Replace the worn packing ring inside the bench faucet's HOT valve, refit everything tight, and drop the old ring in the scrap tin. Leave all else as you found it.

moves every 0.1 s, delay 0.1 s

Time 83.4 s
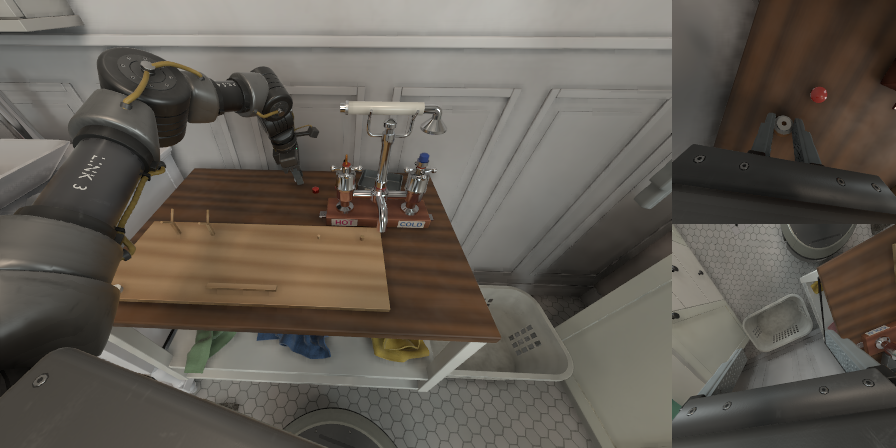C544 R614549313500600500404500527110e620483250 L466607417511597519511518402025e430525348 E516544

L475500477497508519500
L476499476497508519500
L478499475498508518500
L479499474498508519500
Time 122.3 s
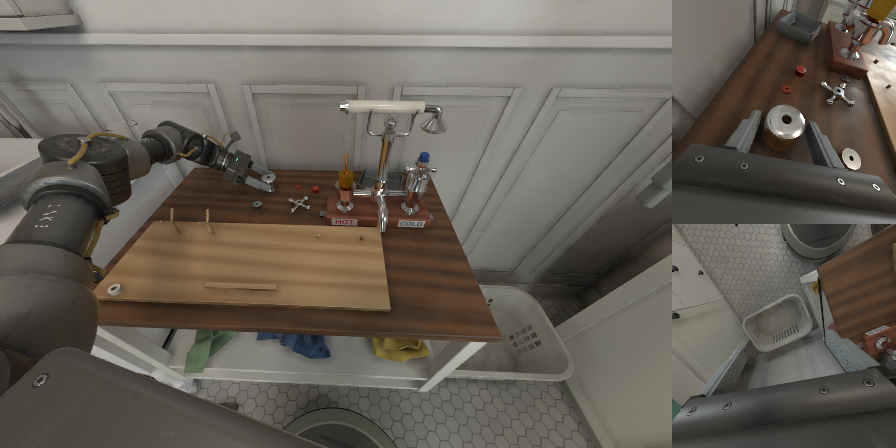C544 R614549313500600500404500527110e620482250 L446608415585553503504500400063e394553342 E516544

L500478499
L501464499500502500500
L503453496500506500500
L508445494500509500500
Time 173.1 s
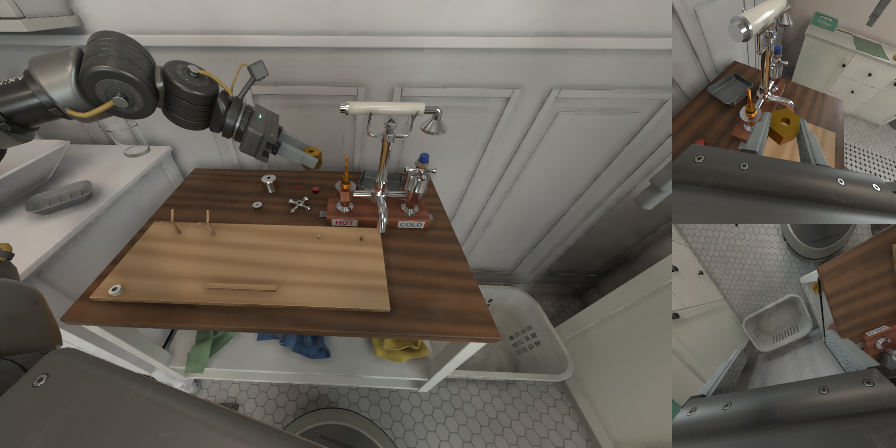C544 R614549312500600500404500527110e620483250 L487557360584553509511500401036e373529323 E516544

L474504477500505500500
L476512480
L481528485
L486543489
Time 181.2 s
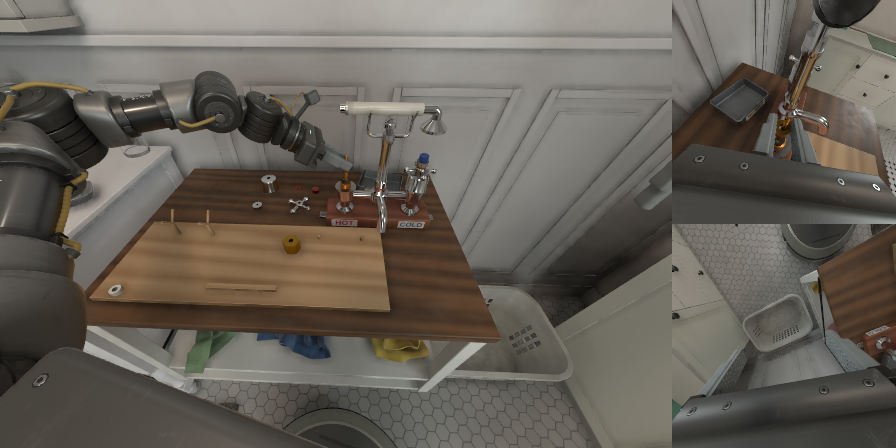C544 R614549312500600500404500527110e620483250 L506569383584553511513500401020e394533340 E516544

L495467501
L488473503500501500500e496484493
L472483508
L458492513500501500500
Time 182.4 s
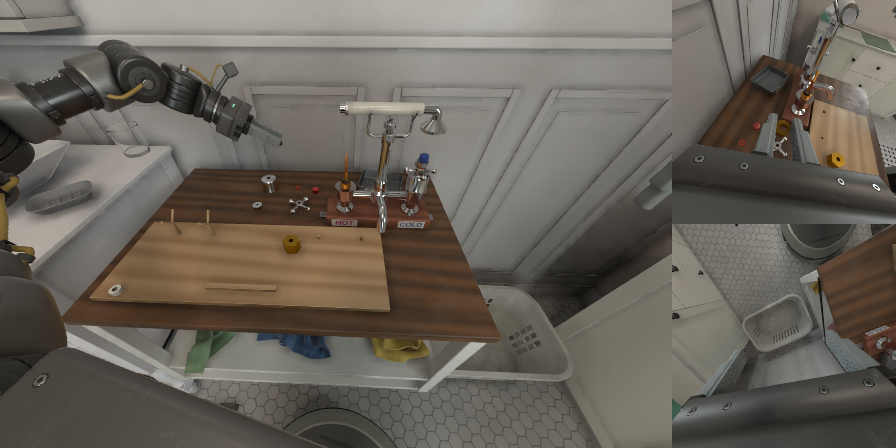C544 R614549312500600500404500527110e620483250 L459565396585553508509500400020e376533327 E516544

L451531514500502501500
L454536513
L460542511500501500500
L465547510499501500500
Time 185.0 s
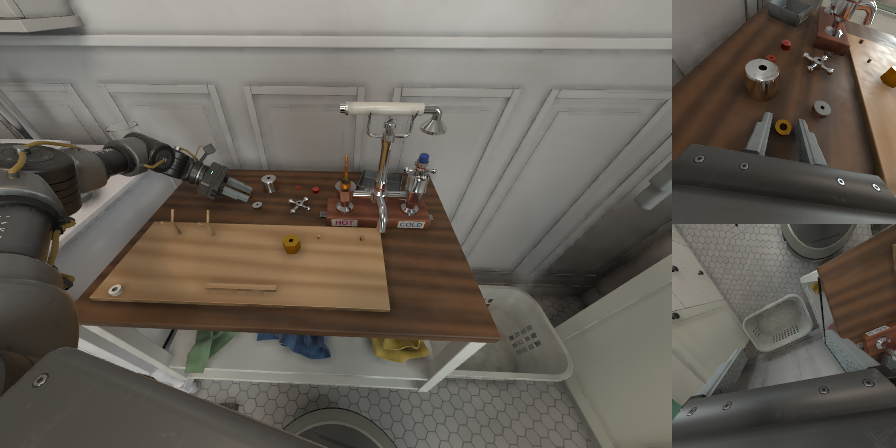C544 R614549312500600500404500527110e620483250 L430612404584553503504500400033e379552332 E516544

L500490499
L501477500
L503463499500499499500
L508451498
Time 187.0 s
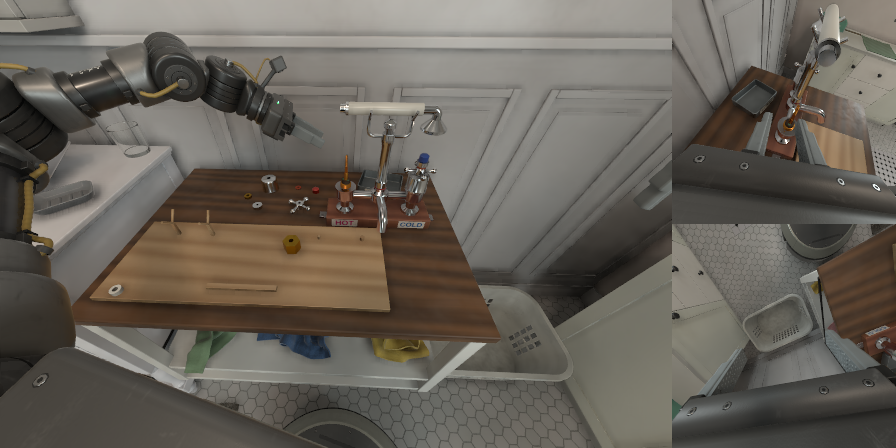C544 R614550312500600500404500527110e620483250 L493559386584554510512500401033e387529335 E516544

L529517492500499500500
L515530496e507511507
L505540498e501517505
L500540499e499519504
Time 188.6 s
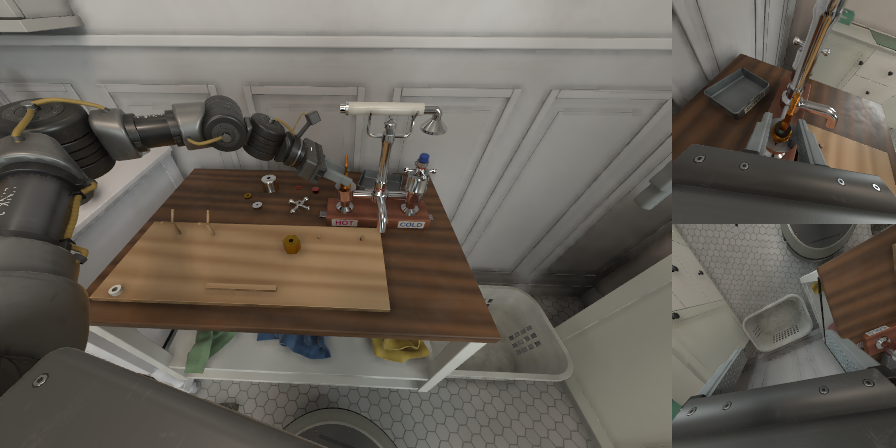C544 R614549312500600500404500527110e620483250 L506583382584553511513500401033e394540341 E516544

L500500500500500500475
hold
hold
hold
hold
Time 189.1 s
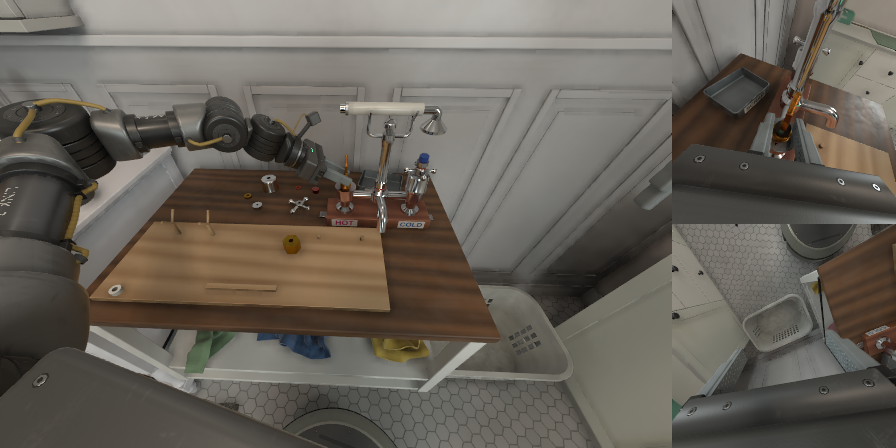C544 R614549312500600500404500527110e620483250 L506583382584553511513500401021e394540341 E516544

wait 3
L500494500
L500486500
L500476500
L500465500
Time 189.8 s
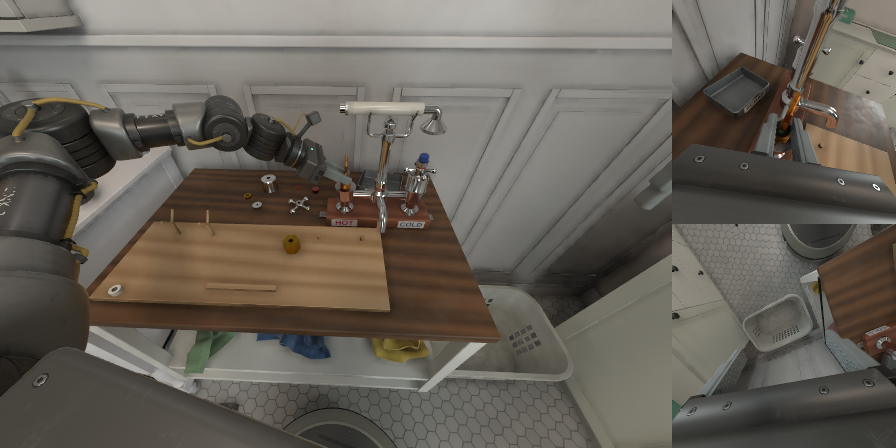C544 R614550312500600500404500527110e620483249 L506582382583554511513500401020e394539340 E516544

L500455500
L498446499
L498446499
L498449499
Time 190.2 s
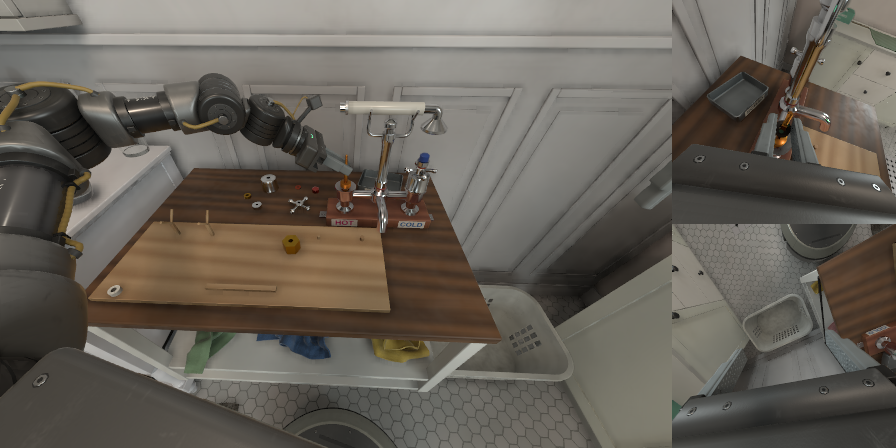C544 R614549312500600500404500527110e620482249 L506574382582556510513499401020e395534339 E516544

L498457499
L498463499
L498472499
hold
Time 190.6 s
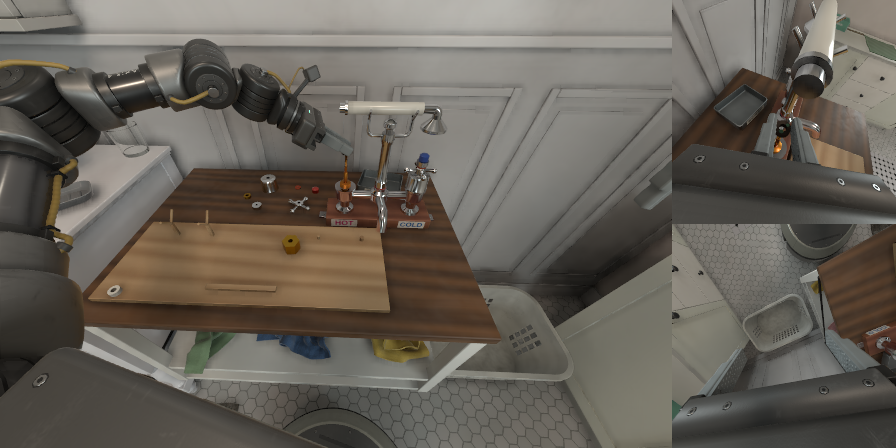C544 R614550312500600500404500527110e620483249 L506560382584553511513500401020e395528338 E516544

L502507501
hold
hold
hold
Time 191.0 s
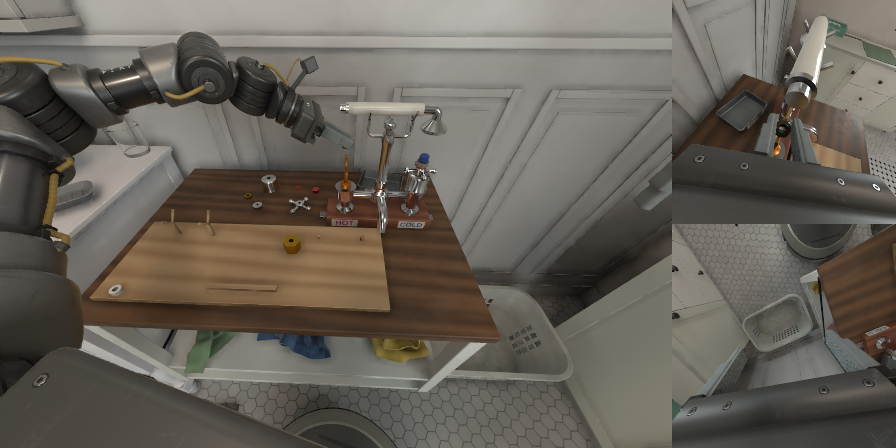C544 R614550312500600500404500527110e620483249 L506559382584553511513500401020e394528338 E516544

hold
L500494503
L500490509499500501500
L500489524499500502500
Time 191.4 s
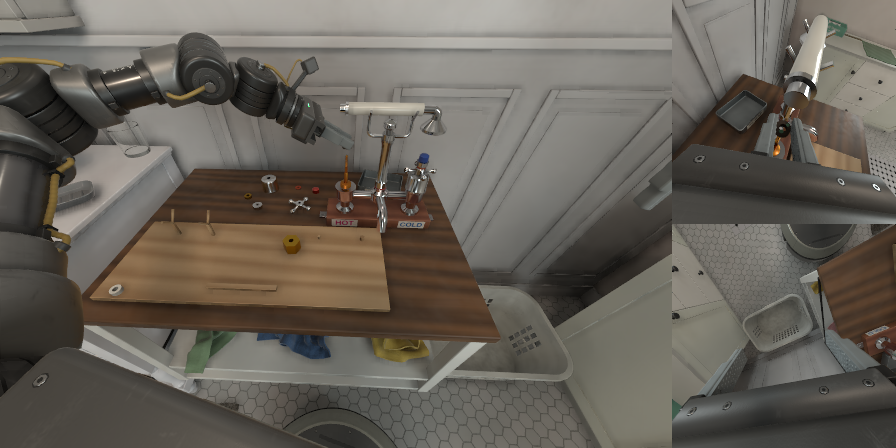C544 R614549312500600500404500527110e620483250 L506559383584553511513500401020e395528339 E516544

L500493538500500503500e524488507
L503497551500500503500e536489511
L508499557500500503500e548490514
L521501553500499503500
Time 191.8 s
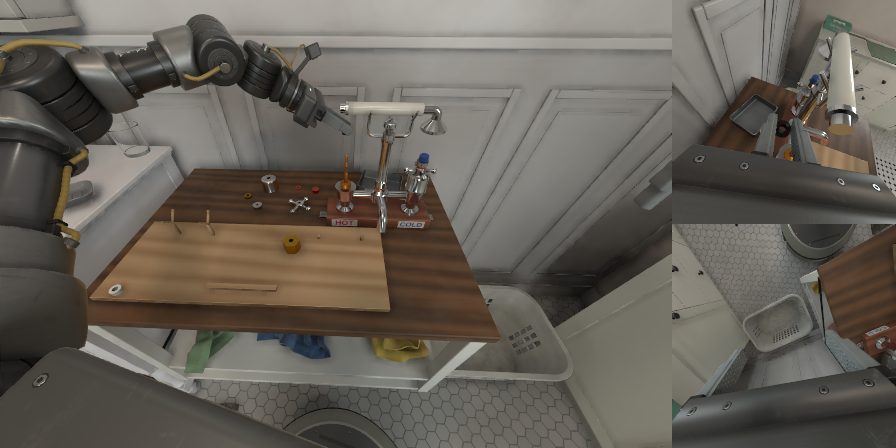C544 R614549312500600500404500527110e620483250 L506555396583555510513500401020e404524341 E516544

L535502544500499503500
L547504528500499503500
L551510516500500503500
L545526507501500503500
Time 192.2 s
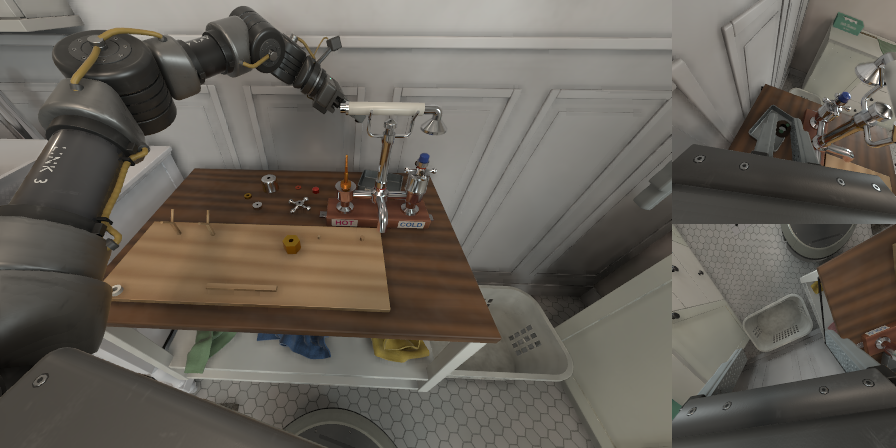C544 R614550312500600500404500527110e620483250 L520556413580559510513499401020e434522347 E516544

L536542504500500503500
L523554502500499503500
L516560502500499503500
L510562501500500503500
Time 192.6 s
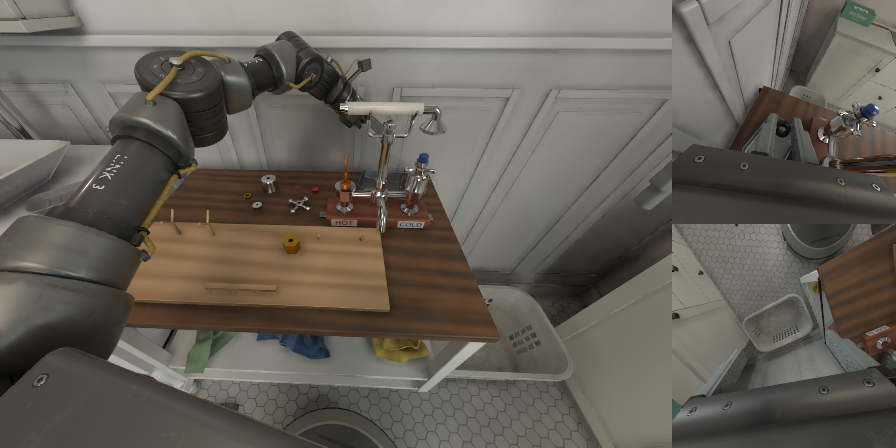C544 R614549312500600500404500527110e620483250 L532572415577562510513500401020e445532350 E516544

L507562500499500503500
L504559499500500503500
L501553500500500503500
L500541500
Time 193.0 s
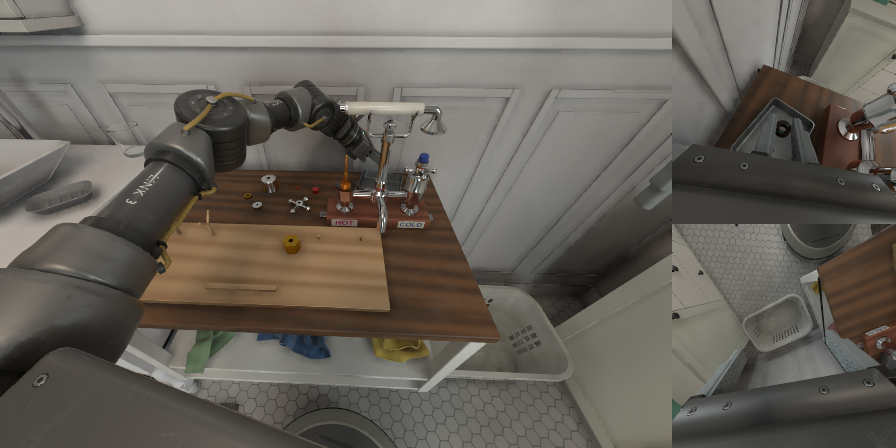C544 R614550312500600500404500527110e620483250 L535593415575565509513500401020e448541351 E516544

L500527500
L500512499500500501500
hold
L500499500
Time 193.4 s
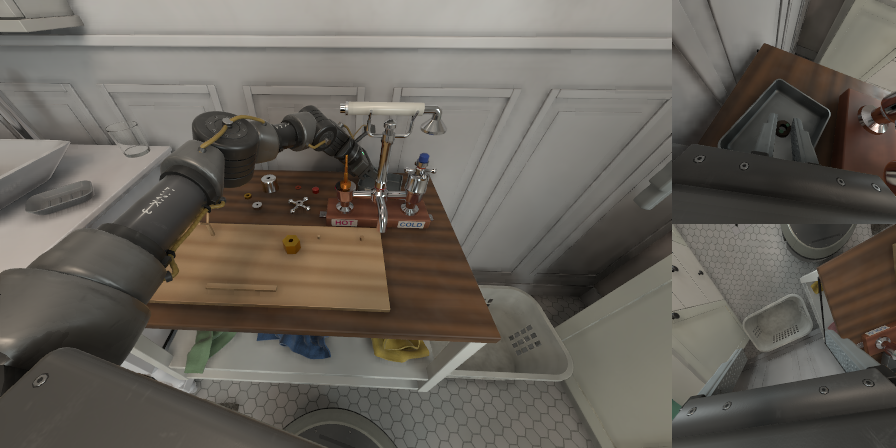C544 R614549312500600500404500527110e620483250 L535605415574567509512500401020e450548351 E516544

hold
hold
hold
L500500499500500500510
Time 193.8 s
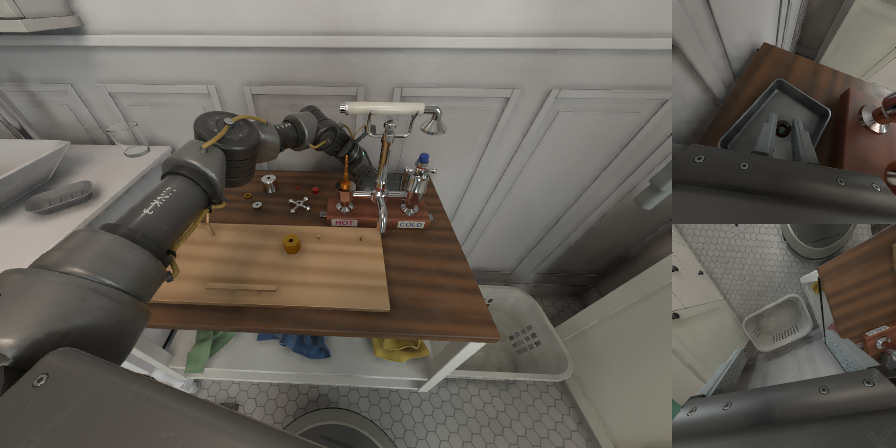C544 R614549312500600500404500527110e620483250 L535605415574567509512500401020e451548351 E516544

L500499499500500500508
hold
hold
L499496500
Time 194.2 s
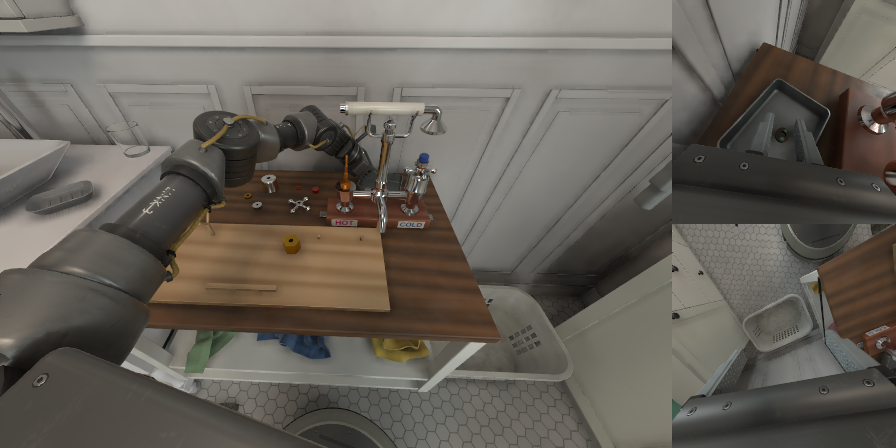C544 R614549312500600500404500527110e620483250 L535605415574567509512500401028e451548351 E516544

L499490500
L499479501500498499500
L500468500500497499500
L492462498500496499500
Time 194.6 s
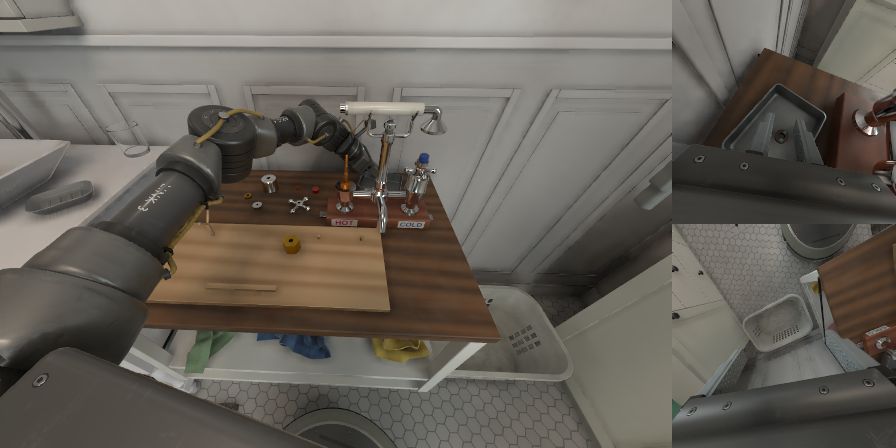C544 R614549312500600500404500527110e620483250 L535600415574567510514500401028e450546351 E516544

L480464493501496500500
L463471488501495499505
L452478483501494499500
L444486481500492498500
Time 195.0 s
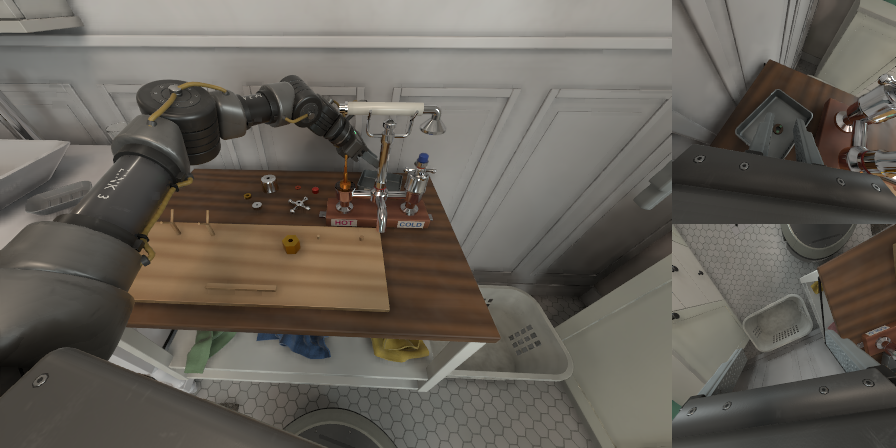C544 R614550312500600500404499527110e620483250 L526587412574566516520501402028e437536351 E516544

L443491480500492498500
L443494480500492498500
L443496480501493499500
L443499480500494499500
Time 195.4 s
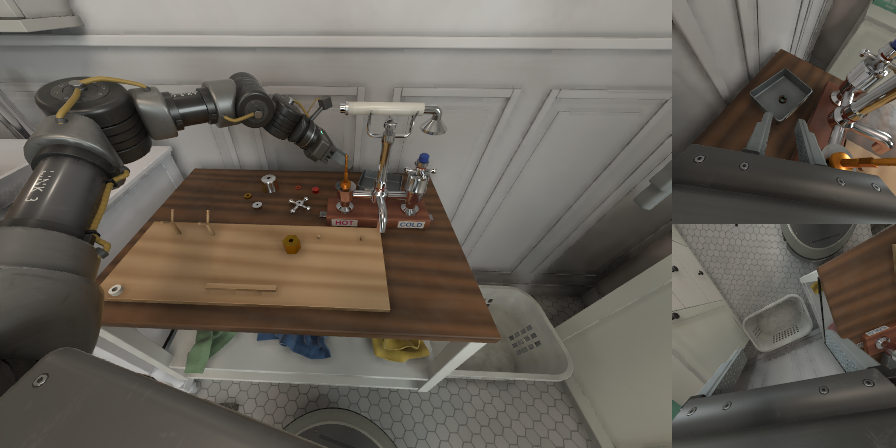C544 R614549312500600500404500527110e620483250 L501584404573564526532501405033e403534344 E516544

L443499480500494499500
L443500478500494499500
L444500477501494499500
L444500475500494499500
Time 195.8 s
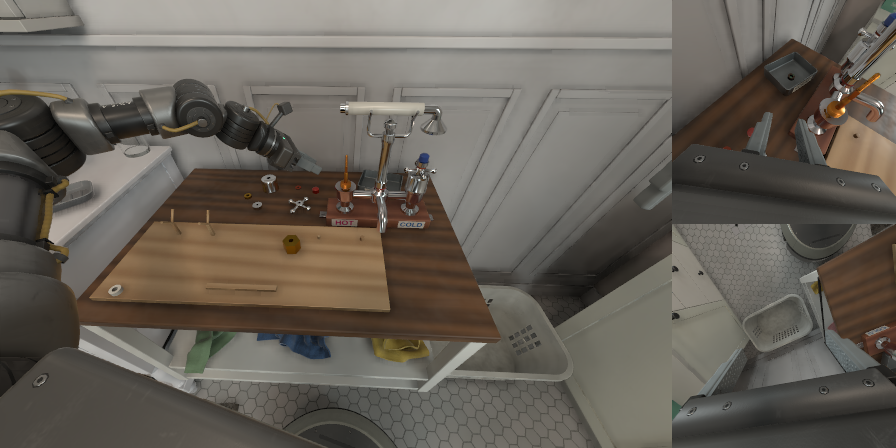C544 R614549312500600500404500527110e620483250 L482583396572562531539502408033e387536336 E516544

L445500474500494499500e451506459
L447500473500494499500
L448500471500494499500
L448500470500494499500
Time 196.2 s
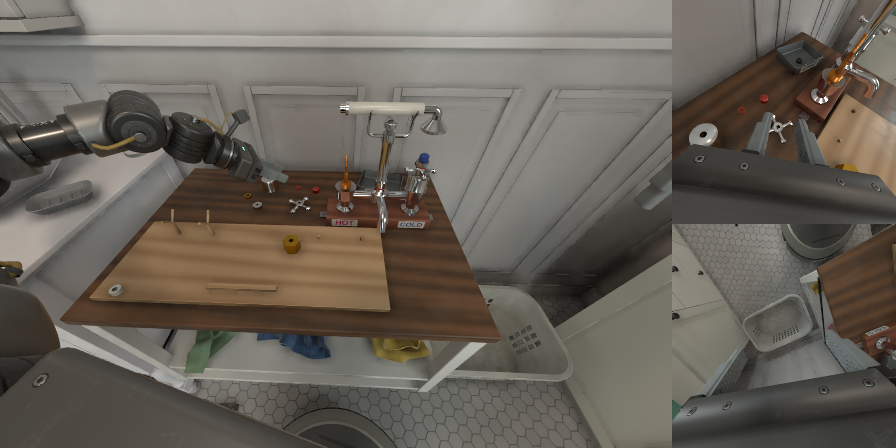C544 R614549312500600500404500527110e620483250 L459583385569561539548502412033e364541316 E516544

L448500468501494499500
L449500467501494499500
L450500465500494499500
L452499463500494499500
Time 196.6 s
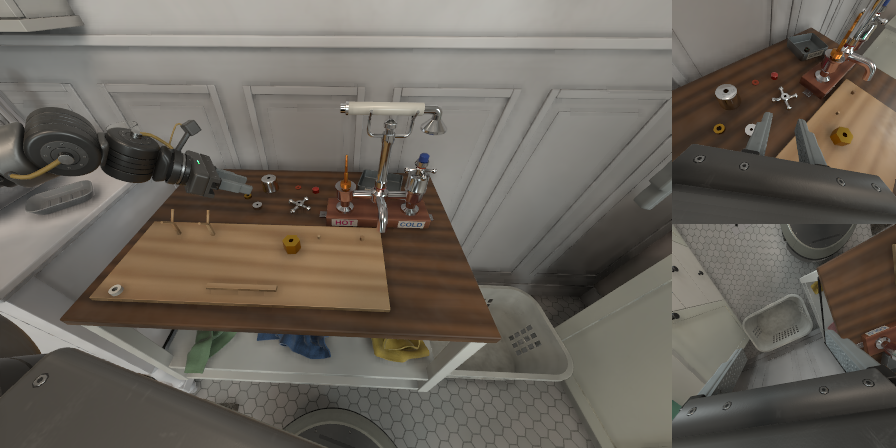C544 R614549312500600500404500527110e620483250 L442583374567559545554502416033e353547301 E516544

L453499462500494499500
L454500461500494499500
L455499460500494498500e490535441
L456500459501494499500
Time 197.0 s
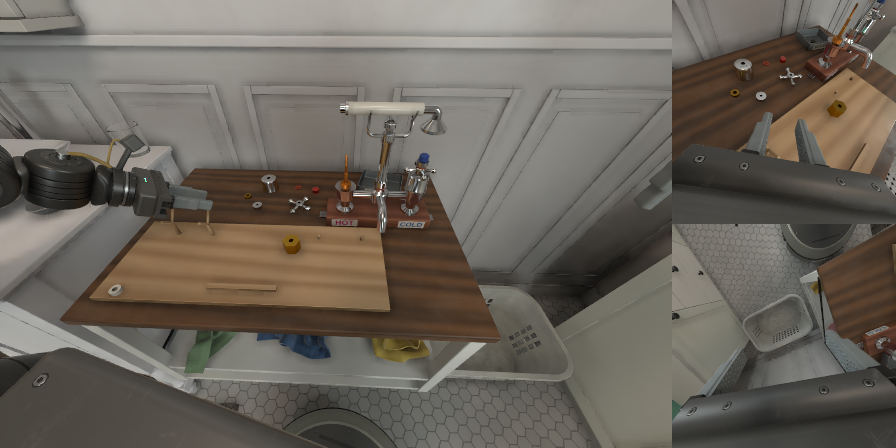C544 R614549312500600500404500527110e620483250 L421583357564558551562501422033e344561272 E516544

L456500458501494499500
L457502458500493499500
L457503458500492498500e508526441
L457505458500492498500e513527440
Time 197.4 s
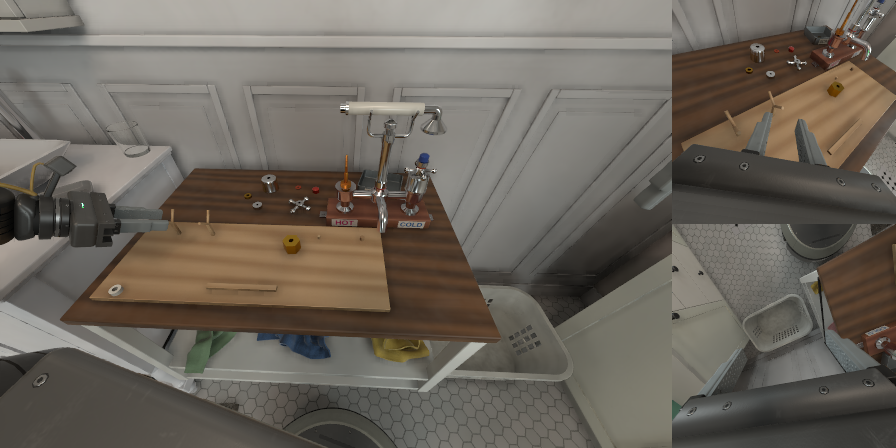C544 R614549312500600500404500527110e620483250 L407583343560556557568501427033e344570254 E516544

L456508458501492498500e517524441
L458513461501492499500e520521443
L462521464500493499500e521517449
L472528473500495499500e520517461
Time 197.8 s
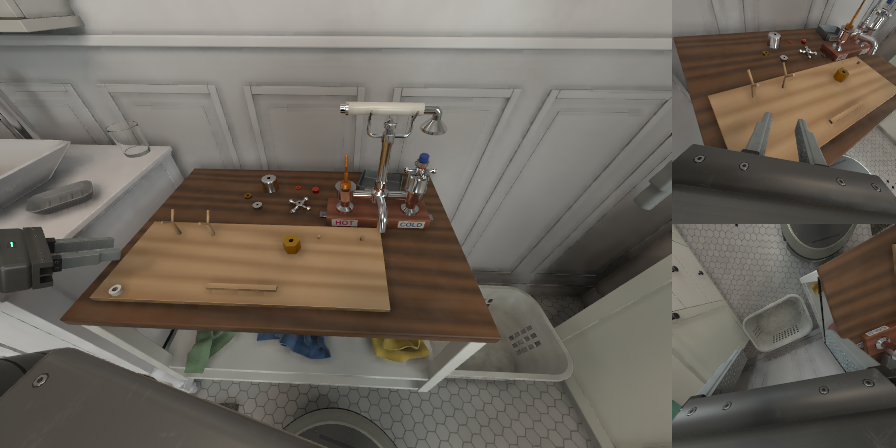C544 R614549312500600500404500527110e620483250 L389589325554554565577501436033e353582226 E516544

L483537484500496499500e519520473
L492536494500497500500e515520485
L497528499500497500500
L500517500
